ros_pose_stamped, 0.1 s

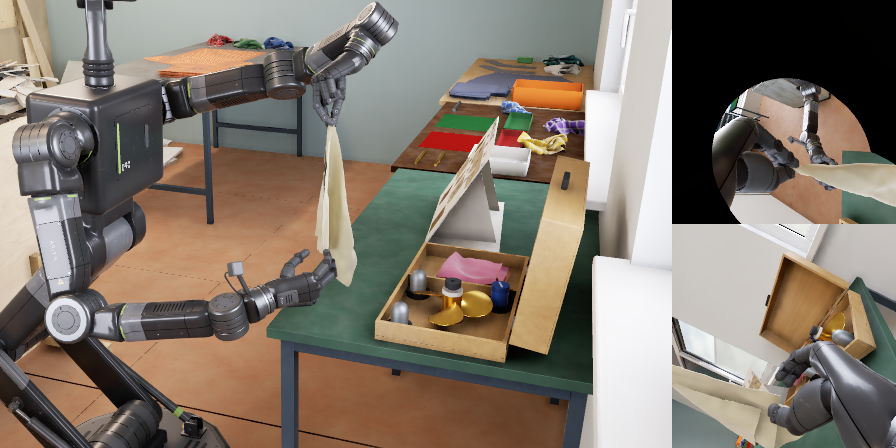R 524 -86 945, 7 96 28, 100 -7 0, 30, tips 15 25 125, 24 69 125, 6 69 125, -10 40 66, -21 39 59. L 522 25 1201, 15 -32 -94, 80 60 -7, 0, tips 15 -43 125, 26 -49 125, 8 -50 126, -10 -43 56, -22 -42 51. Base. Camera 930 -1431 1556, -24 90 -36, 96 27 2
right_pose: {position: {x: 0.5241, y: -0.0855, z: 0.9445}, orientation: {x: -0.441, y: -0.410, z: -0.585, w: 0.544}}
right_gripper: {position: 0.0296}
right_thumb: {thumb_x: 0.0151, thumb_y: 0.0247, thumb_z: 0.1245}
right_index: {index_x: 0.0239, index_y: 0.0692, index_z: 0.1252}
right_middle: {middle_x: 0.0060, middle_y: 0.0694, middle_z: 0.1250}
right_ring: {ring_x: -0.0100, ring_y: 0.0400, ring_z: 0.0657}
right_little: {little_x: -0.0215, little_y: 0.0388, little_z: 0.0593}
left_pose: {position: {x: 0.5218, y: 0.0249, z: 1.2011}, orientation: {x: 0.433, y: 0.884, z: -0.110, w: 0.139}}
left_gripper: {position: 0.0000}
left_thumb: {thumb_x: 0.0153, thumb_y: -0.0433, thumb_z: 0.1248}
left_index: {index_x: 0.0259, index_y: -0.0492, index_z: 0.1254}
left_middle: {middle_x: 0.0079, middle_y: -0.0498, middle_z: 0.1257}
left_ring: {ring_x: -0.0100, ring_y: -0.0429, ring_z: 0.0558}
left_little: {little_x: -0.0219, little_y: -0.0415, little_z: 0.0506}
base: {forward: 0.0000, left: 0.0000, turn_left: 0.000}

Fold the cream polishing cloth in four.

right_pose: {position: {x: 0.5243, y: -0.0854, z: 0.9446}, orientation: {x: -0.441, y: -0.409, z: -0.584, w: 0.545}}
right_gripper: {position: 0.0294}
right_thumb: {thumb_x: 0.0153, thumb_y: 0.0245, thumb_z: 0.1246}
right_index: {index_x: 0.0238, index_y: 0.0693, index_z: 0.1252}
right_middle: {middle_x: 0.0060, middle_y: 0.0695, middle_z: 0.1249}
right_ring: {ring_x: -0.0101, ring_y: 0.0398, ring_z: 0.0651}
right_little: {little_x: -0.0213, little_y: 0.0386, little_z: 0.0590}
left_pose: {position: {x: 0.5216, y: 0.0251, z: 1.2012}, orientation: {x: 0.434, y: 0.883, z: -0.110, w: 0.139}}
left_thumb: {thumb_x: 0.0170, thumb_y: -0.0625, thumb_z: 0.1171}
left_index: {index_x: 0.0206, index_y: -0.0392, index_z: 0.1207}
left_middle: {middle_x: 0.0050, middle_y: -0.0405, middle_z: 0.1201}
left_ring: {ring_x: -0.0100, ring_y: -0.0425, ring_z: 0.0559}
left_little: {little_x: -0.0212, little_y: -0.0408, little_z: 0.0512}
